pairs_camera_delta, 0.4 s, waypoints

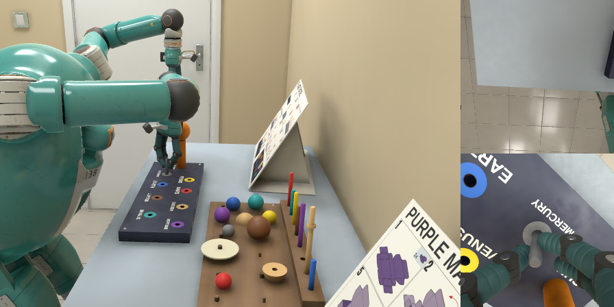R -184 27 1320, -6 94 32, -69 -28 67, 9, tips 0 -12 146, 12 8 146, -12 22 146. L -193 -211 1516, -3 95 32, -1 32 -95, 126, tips 0 75 145, 12 -74 147, -12 -74 147. Base. Camera 508, 3 -95 -32

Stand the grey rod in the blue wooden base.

R: position x=+0 y=-2 z=-1 grip=+7 thumb thumb_x=+0 thumb_y=-5 thumb_z=+0 index index_x=+0 index_y=+5 index_z=+0 middle middle_x=+0 middle_y=+4 middle_z=+0 | L: position x=+1 y=+0 z=+0 | base forward=+0 left=+0 turn_left=+0.0
